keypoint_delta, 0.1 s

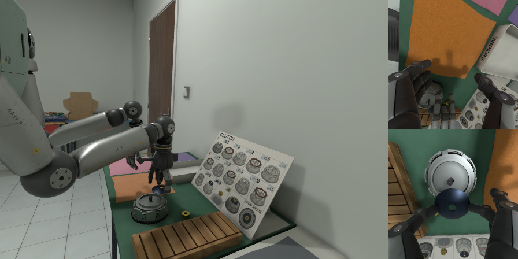R -98 366 686, 0 100 -2, -47 2 88, 56, tips 0 -38 134, 23 77 145, 0 35 134, -23 77 145. L -206 323 845, 19 98 9, 71 -20 68, 86, tips 0 52 145, 23 -50 146, 0 -51 146, -23 -51 147. Base. Camera 458, 1 19 98, 100 -7 0

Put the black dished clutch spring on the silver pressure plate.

R492503494494500514507499488t500506499i500501500m500490497r500500500 L500500500503499503497501497t500501500i500500500m500500500r500500500 B500500500
